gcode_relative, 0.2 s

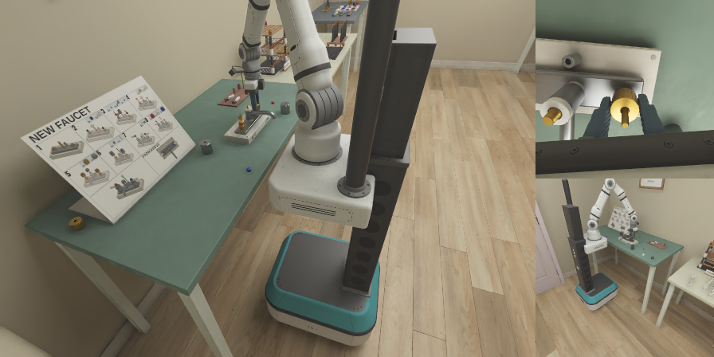R 390 -274 937, 0 0 -100, 13 -99 0, 34. Base. Camera -87 745 1457, 31 -70 -64, -93 -35 -8

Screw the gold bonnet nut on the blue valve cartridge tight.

G91 G1 X0.4 Y-0.3 Z-0.2 A0.3 B0.0 C-23.8 S28.5
